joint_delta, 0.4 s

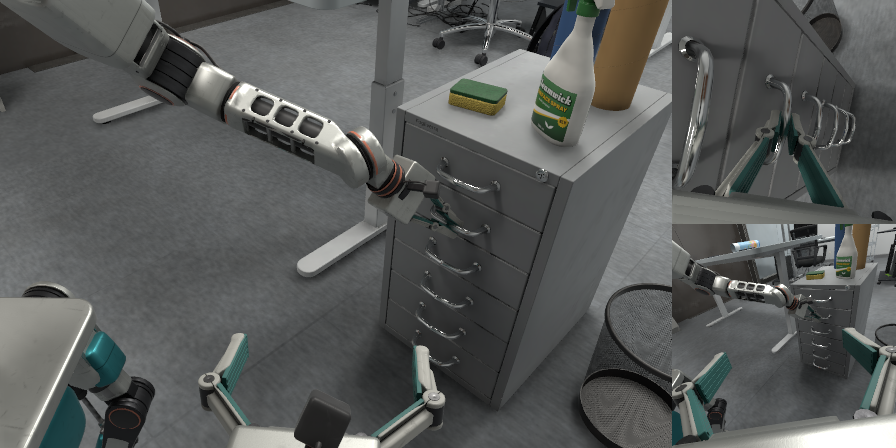R joints 39 31 -23 112 -101 69 -84, 554 -58 288, 11 97 -22, 99 -10 4, 144. L joints 51 37 -39 77 16 -52 4, 773 447 33, 70 21 -69, -51 -52 -68, 11. Torso joints 102. Camera 558 -367 670, 0 79 -62, 100 1 1

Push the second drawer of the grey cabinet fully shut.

R499500500499500500499501 L499505500507506499495525
